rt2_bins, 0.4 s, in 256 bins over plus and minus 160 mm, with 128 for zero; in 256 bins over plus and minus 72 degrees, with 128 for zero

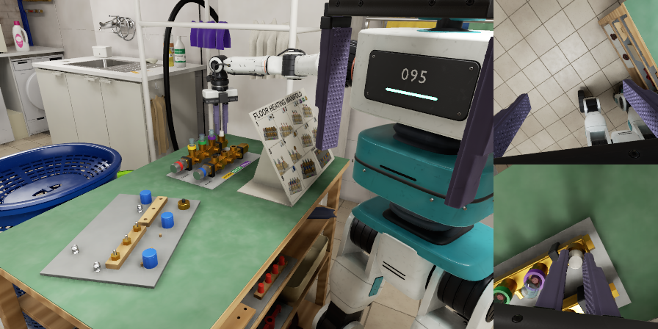R 91 -801 891, 0 0 -100, -98 18 0, 20. L 474 183 1207, 0 0 -100, 0 -100 0, 128. Base. Camera 737 354 1328, -51 -76 -41, -83 55 1

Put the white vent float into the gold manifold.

0 128 128 123 128 128 128 224 128 128 128 128 128 128 0 128 128 128
